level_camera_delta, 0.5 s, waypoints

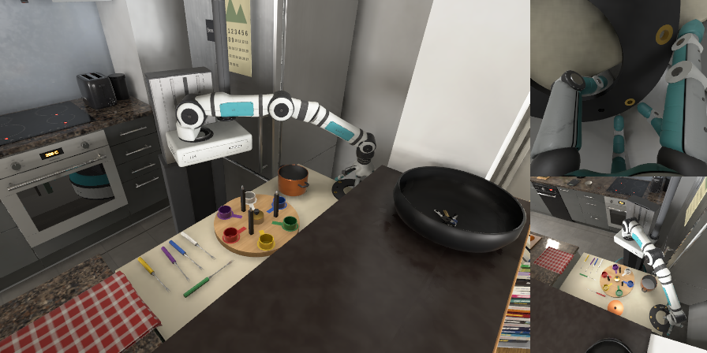R 469 801 1157, 13 97 20, 54 -24 81, 64, tips 0 -40 147, 108 -35 134, 24 32 146, -23 33 147, -111 -36 131. Base. Camera 809, 0 55 83, 100 0 0

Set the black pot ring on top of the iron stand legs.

R500500500500501499484t500509500i505498496m495493500r505493500l498499498 B500501500
